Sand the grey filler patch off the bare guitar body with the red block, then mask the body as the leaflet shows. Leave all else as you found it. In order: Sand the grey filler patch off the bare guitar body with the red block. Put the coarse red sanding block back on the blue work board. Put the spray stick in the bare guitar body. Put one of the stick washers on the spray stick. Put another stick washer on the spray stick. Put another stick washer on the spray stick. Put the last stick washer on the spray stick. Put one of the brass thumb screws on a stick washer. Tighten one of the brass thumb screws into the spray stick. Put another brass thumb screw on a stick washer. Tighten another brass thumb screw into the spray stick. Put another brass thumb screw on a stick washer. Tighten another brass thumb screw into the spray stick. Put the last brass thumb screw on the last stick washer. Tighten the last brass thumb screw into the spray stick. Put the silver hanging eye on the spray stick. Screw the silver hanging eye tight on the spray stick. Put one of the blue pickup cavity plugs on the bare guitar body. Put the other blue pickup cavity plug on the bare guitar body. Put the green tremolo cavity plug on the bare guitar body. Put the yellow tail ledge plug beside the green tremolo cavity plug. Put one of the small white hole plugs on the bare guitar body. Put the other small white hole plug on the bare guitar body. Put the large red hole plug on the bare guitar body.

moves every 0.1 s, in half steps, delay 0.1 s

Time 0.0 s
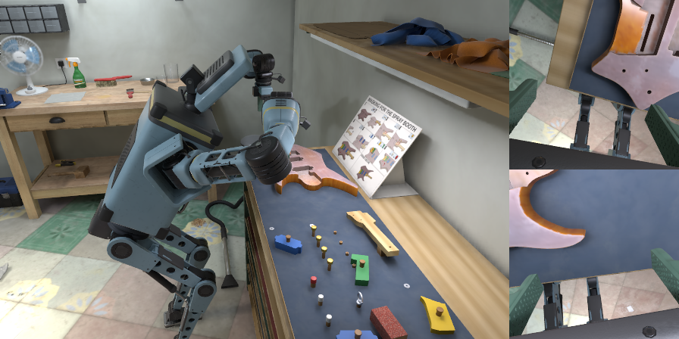C527 R520641528499600500523501403110e507600455 L508626618500600499523500403110e463591677

hold
E490497
E466490
E437482
E420478
E424479
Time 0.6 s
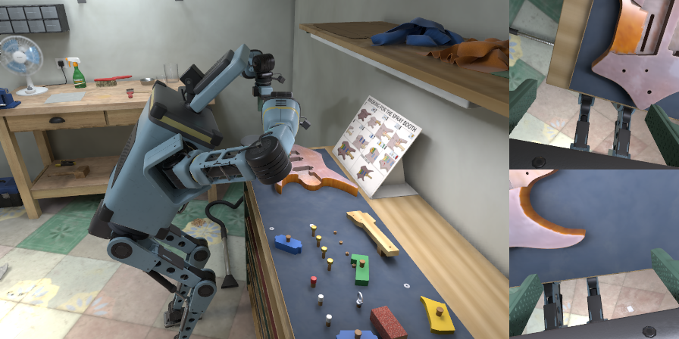C527 R520641528499600500523501403110e507600455 L508626618500600499523500403110e463591677

E448486
hold
hold
hold
hold
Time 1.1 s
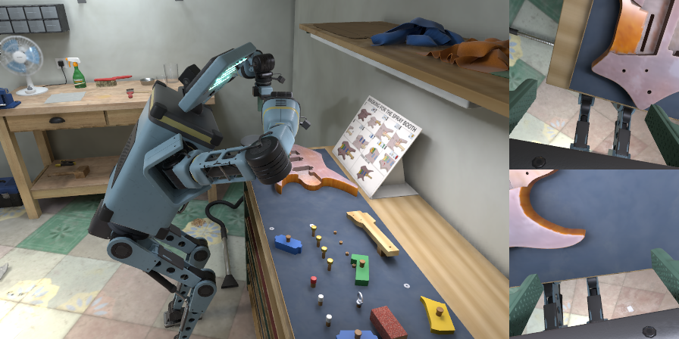C527 R520641528499600500523501403110e507600455 L508626618500600500524500403110e463591677

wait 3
R500502500 L500502500
Re499496498 Le501496502
Re499490498 Le499490502
Re499486498 Le499486502
R500504500e499484498 Le499484504
Re499480496 L500502500e497480505
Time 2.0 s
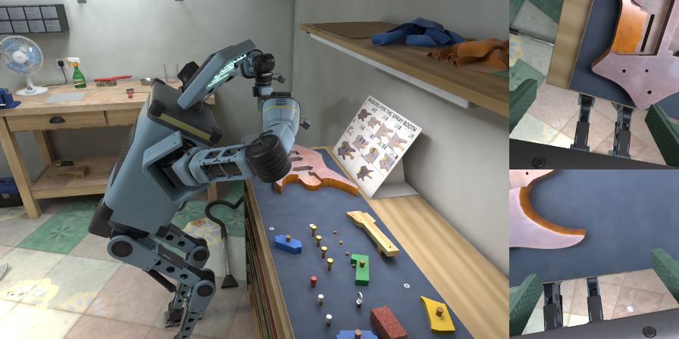C527 R520641528499600500523500403110e507598454 L508626618500600500523500403110e463589677

Re499478496 Le497478505
Re497476497 Le497476505
Re498472499 Le497474503
Re498472499 Le497474503
Re498472499 Le497474503
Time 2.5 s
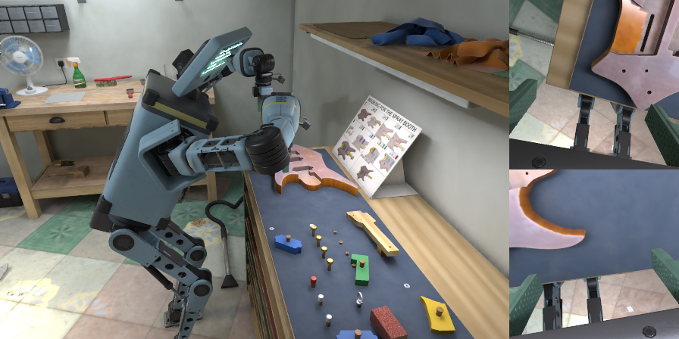C527 R520641528499600500523501403110e507592454 L508626618500600500524500403110e462583678

R502500499e498472499 Le496474501
Re496474501 Le496474499
Re496476501 L500500500e496476499
R500498500e496480501 L500498500e498480499
Re496482501 L500496500e498482499
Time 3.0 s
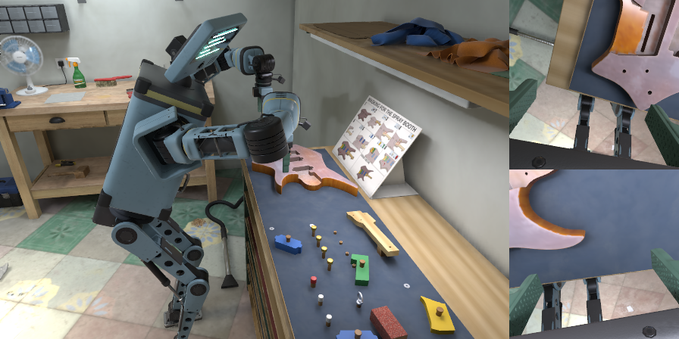C527 R520641528499600500523500403110e506585453 L508626618500600500524500403110e461576678

R500500500e498488501 Le498486499
R501498502e498488501
Re500496500
R500498500
hold
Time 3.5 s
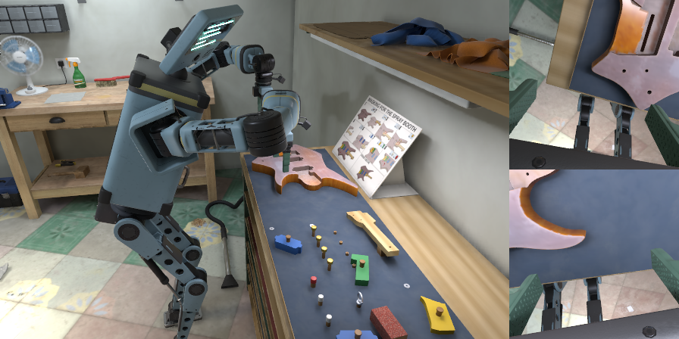C527 R520641529499600500523501403110e505581454 L508626618500600500524500403110e461572678

hold
hold
R499498477 L498502520
R500498452 L494504544
R499498423 L486508569500502500500
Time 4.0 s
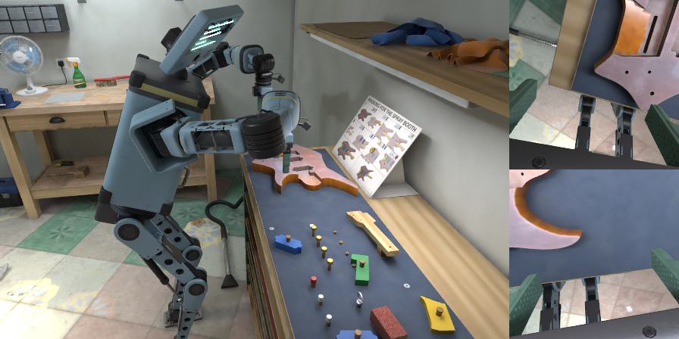C527 R520641525499600500523501403110e504582452 L507627621500600500523500403110e460573679

R498498404 L479510588
R497498394 L469512595
R499498394498502499500 L462510593501502498500e423522549
R499500394e421522434 L457510591e417520544
R496500392 L454508587
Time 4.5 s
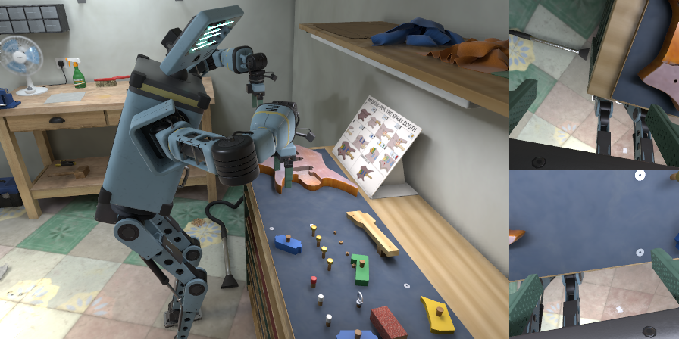C527 R519641499500600500522500403110e488588432 L499630644501600500522499402110e443579692

R497498394 L449508587
R498498396 L446510583
R498498411 L444508582
R499500429 L443508580
R499500450 L450506568
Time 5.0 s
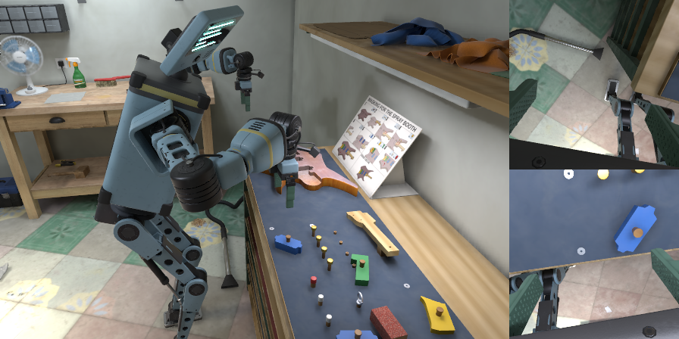C527 R518641473500600501522501403110e467596419 L485632667501600499522499402110e420588701

R501500468 L460504554
R502500485 L471504536
L482504522
L491500511
hold
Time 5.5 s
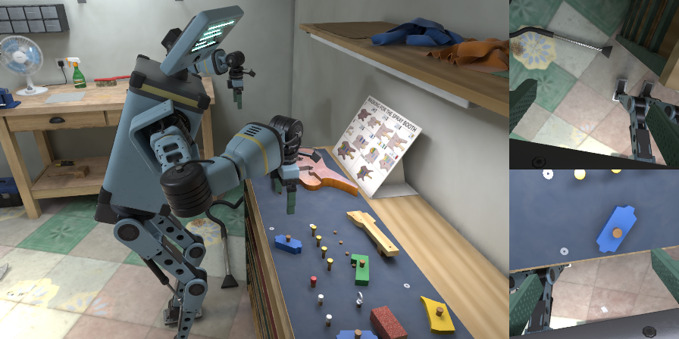C527 R518641467500600500522500403110e462599417 L476633677501600499522499402110e405594703

hold
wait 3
B500496502
B501489506
L501500498 B502482510
B503475512
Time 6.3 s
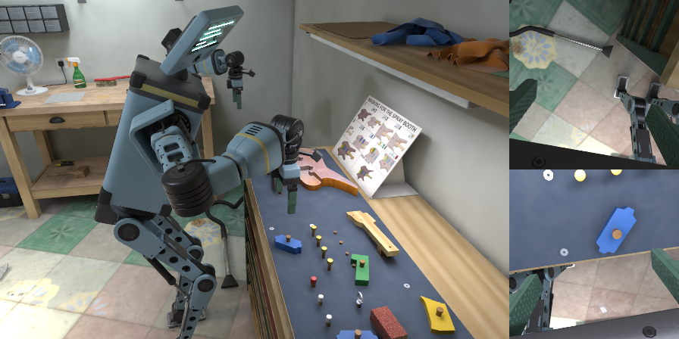C527 R519640467500600500523500403110e464599416 L475633677501600499522499403110e404594701

B504470515
B504468516
R499500498 B504468517
B503469516
B503472514
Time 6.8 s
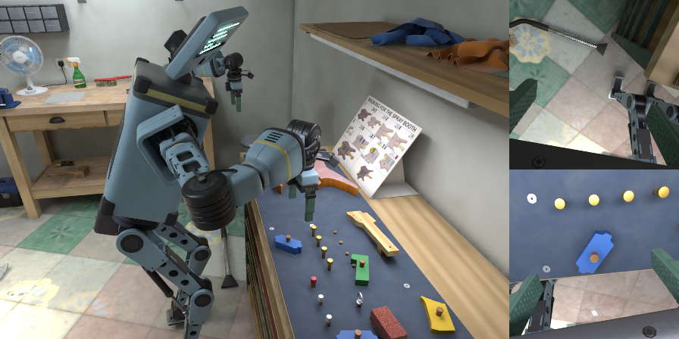C527 R530641458500600500528500404110e477599405 L474633665501600500528500404110e402594686

B503478512
B502484509
B501492505
hold
hold
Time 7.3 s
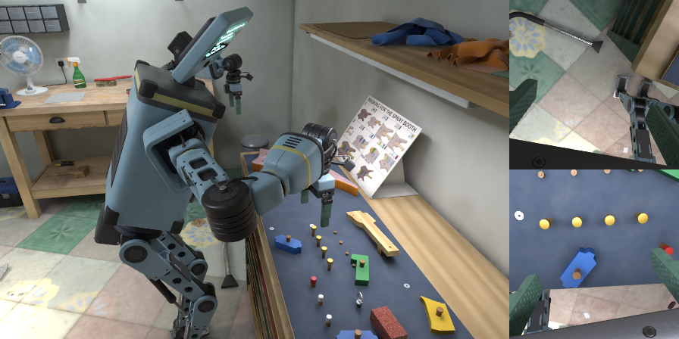C527 R538641452500600500532500405110e487599397 L474633657501600500532500405110e401594675

hold
hold
hold
hold
hold
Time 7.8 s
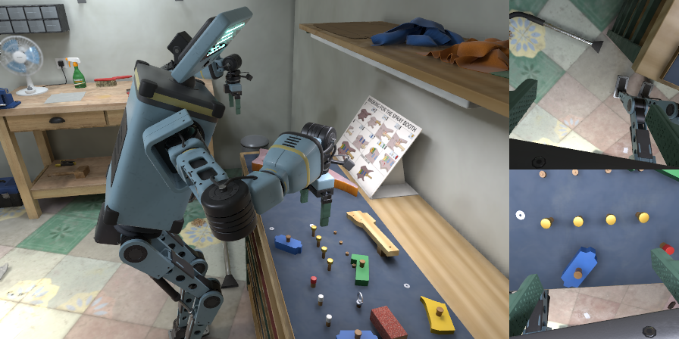C527 R537641452500600500532500405110e486599397 L473633658501600500531500405110e401594676

R509504482500500500484
R521510459500502500500
R534518436
R543522420500502500500
R546522413500504500500
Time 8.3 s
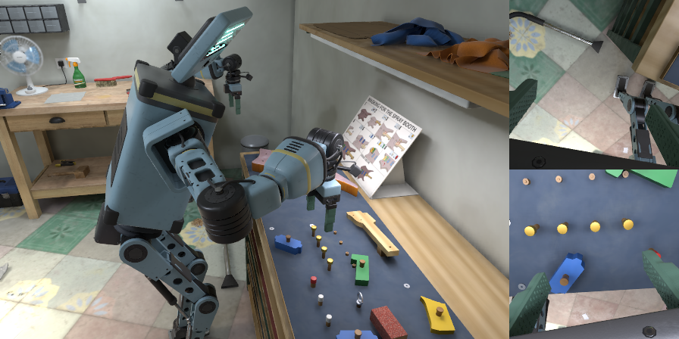C527 R541643445500600500531500405094e484600396 L473633658501600500531500405110e401594676

R546524413
R546524413
R548524413500502500500
R548522413
R548522413500504498500
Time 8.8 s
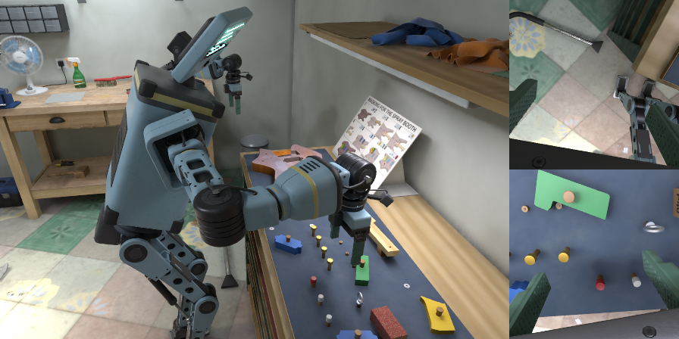C527 R554649421499600500529501404094e483601396 L473633658501600500531500405110e400594675

R546524413
R547524415
R548524415498502500500
R547526417498504500500
R539526431e548492525
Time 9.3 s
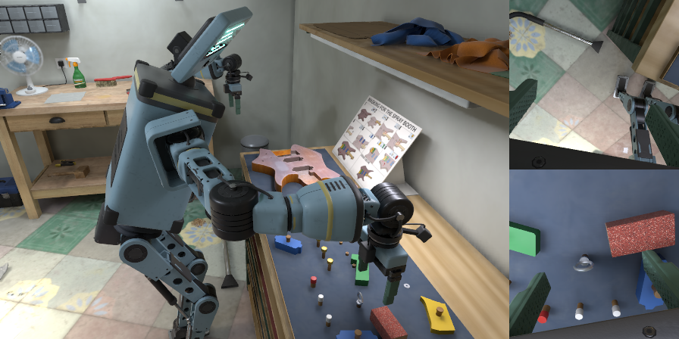C527 R566655397500600500527500404094e490599399 L473633658501600500531500405110e400594675

R530526447500502498500e543492524
R522522467
R511522484
R505512493
hold
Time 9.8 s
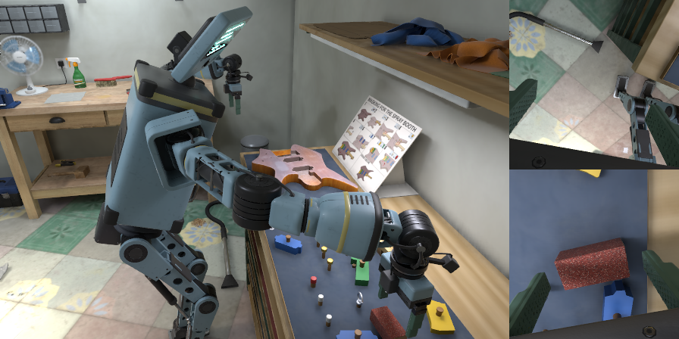C527 R573661384500600500525500403094e500599405 L473633658501600500531500405110e401594675

hold
R500500502
hold
R493504504
R485510505500498500500
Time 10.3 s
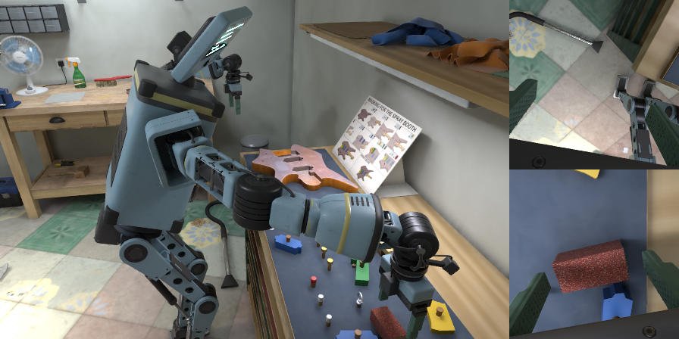C527 R573663384500600500525500403094e500599405 L473633658501600500531500405110e400594675

R484524503
R490536502
R496538501
R500532500
R500522500
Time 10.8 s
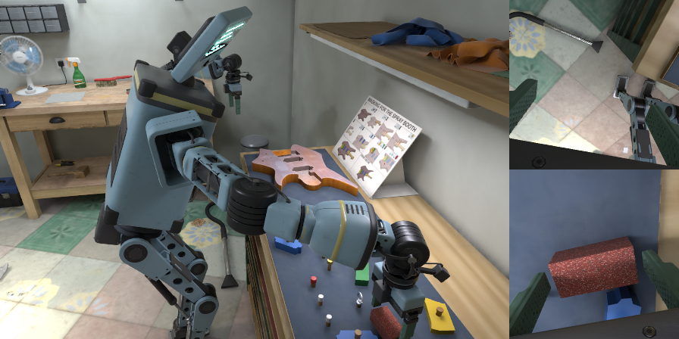C527 R570669385500600500526500403094e497600403 L473633658501600500531500405110e400594675

R500514502
hold
R500502500
hold
hold
R500500500500500500460
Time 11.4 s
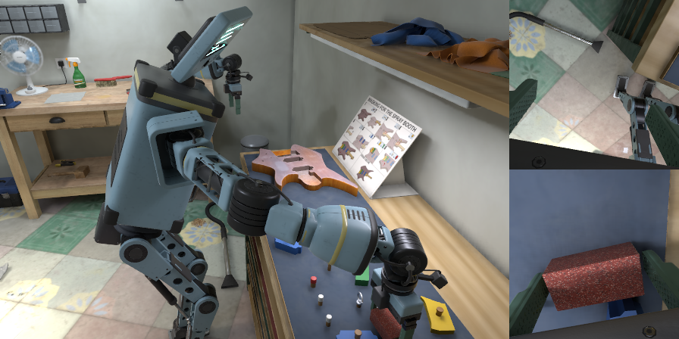C527 R570673385500600500526500403094e498601404 L473633658501600500531500405110e400594675

R500500500500500500460
R500500500500500500460
R500500500500500500490
R500500500500500500490
R500500500500500500490
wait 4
R500476500
R500448502
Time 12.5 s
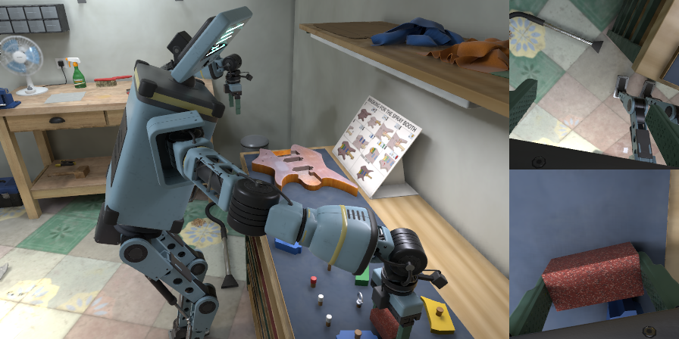C527 R570673385500600500526500403079e498601404 L473633658501600500531500405110e400594675

R496424513
R489418529500496500500
R483440556500474500500
R477472582500454502500
R475492599500446502500
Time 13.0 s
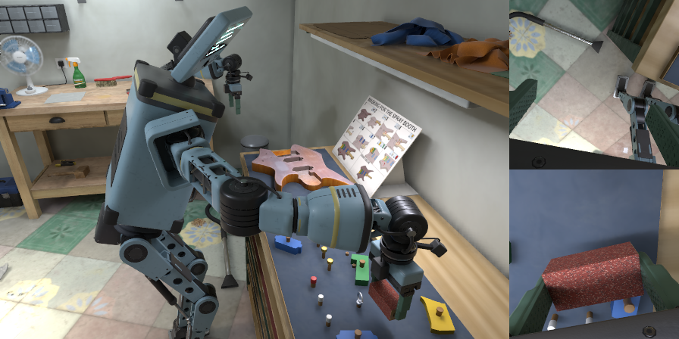C527 R569656392501600500533500406079e492599400 L473633658501600500531500405110e401594675

R474500607500446502500
R473502609500446500500
R471500612500446500500
R471502610502448502500
R473502609502448502500
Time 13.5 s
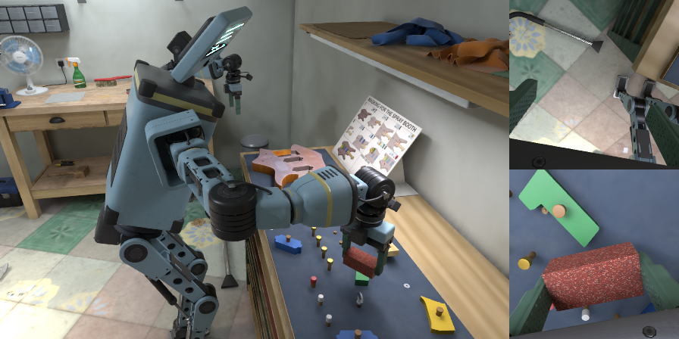C527 R561655420501600499575499433079e488599398 L473633658501600500531500405110e401594675

R473502611500448502500
R471500612500448500500e530488517 Le500502500
R471500612502448500500e536484517
R473500609502448500500e542484524
R471502610500448502500
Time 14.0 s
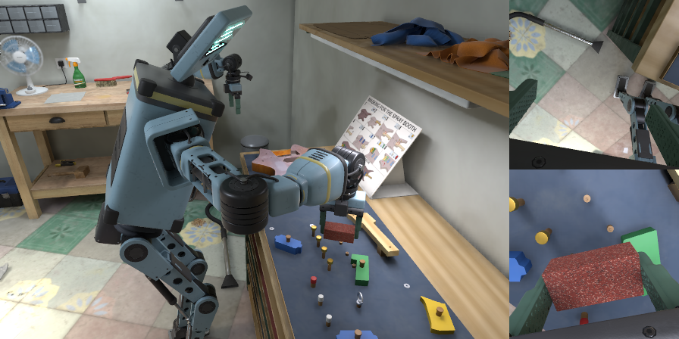C527 R554655450501600500597499476079e495597402 L473633658501600500531500405110e401594676

R473498609500448502500
R471500610500448500500
R471500612500448500500e562482555
R471500612500448500500e563478563
R473500609502448500500e561480570
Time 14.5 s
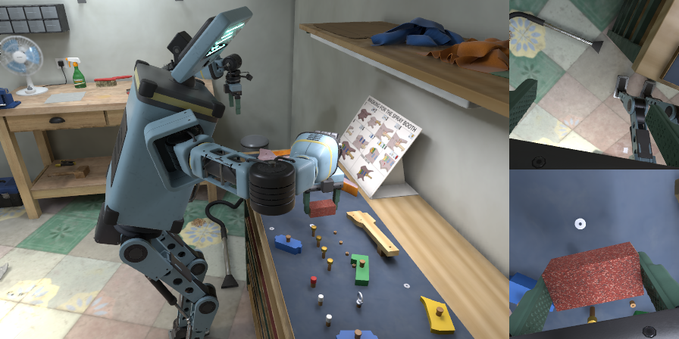C527 R546655480500600500597500525079e510593413 L473633658501600500532500405110e401595676

R471500610502450502500
R471500610500450502500
R471500612500448500500
R471500612502448500500e548486597
R471498610502448500500
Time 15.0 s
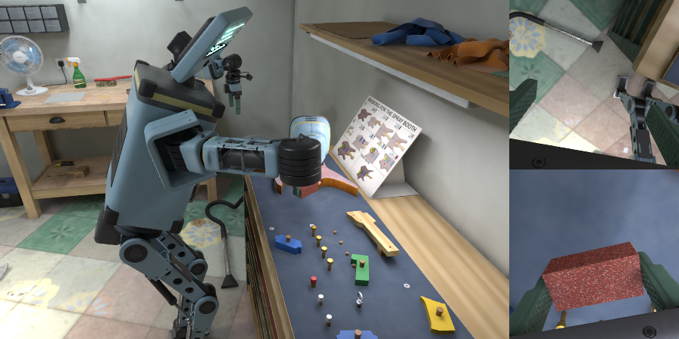C527 R539655509500600500574500568079e526590435 L473633658501600500532500405110e401595676

R470498608500448500500
R471500610500450500500
R471500610502450500500e520498610
R471498610502448500500e511498610
R470498608500448500500e505504607
